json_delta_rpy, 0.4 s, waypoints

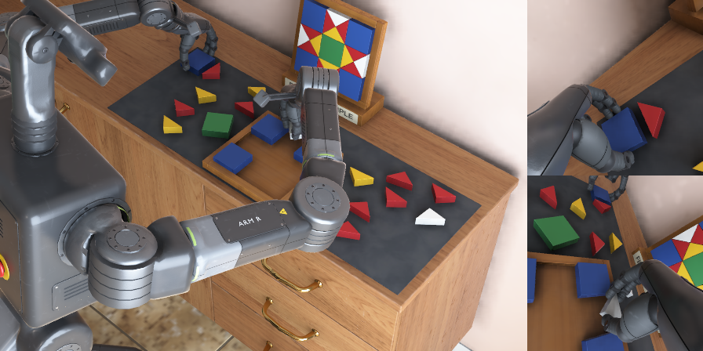R 615 50 49, 0 0 -100, 43 90 0, 23, tips 15 27 124, 24 64 126, 6 67 125, -10 42 57, -22 41 52. L 616 391 24, 0 0 -100, -98 -18 0, 58, tips 15 -10 125, 24 -83 126, 7 -82 125, -10 -40 66, -22 -39 59. Camera -265 -959 1292, 43 54 -72, 78 -63 0

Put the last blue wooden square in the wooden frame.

{"right": {"position": {"x": 2.6, "y": 1.0, "z": -6.1}, "rotation": {"roll": -0.1, "pitch": 0.0, "yaw": -0.3}, "grip": 0.09, "thumb": {"thumb_x": 0.5, "thumb_y": 6.7, "thumb_z": -1.7}, "index": {"index_x": -1.0, "index_y": -2.2, "index_z": -0.9}, "middle": {"middle_x": 0.2, "middle_y": -4.1, "middle_z": -1.1}, "ring": {"ring_x": -0.1, "ring_y": 0.1, "ring_z": -0.4}, "little": {"little_x": 0.8, "little_y": -0.8, "little_z": 0.9}}, "left": {"position": {"x": -0.5, "y": -0.3, "z": -3.3}, "rotation": {"roll": 0.0, "pitch": -0.1, "yaw": 0.0}, "grip": 0.42, "thumb": {"thumb_x": 0.3, "thumb_y": -5.7, "thumb_z": -0.4}, "index": {"index_x": -0.9, "index_y": 4.9, "index_z": -0.5}, "middle": {"middle_x": 0.0, "middle_y": 4.5, "middle_z": -0.3}, "ring": {"ring_x": 0.0, "ring_y": 0.0, "ring_z": -2.0}, "little": {"little_x": 0.6, "little_y": 0.0, "little_z": -1.5}}}
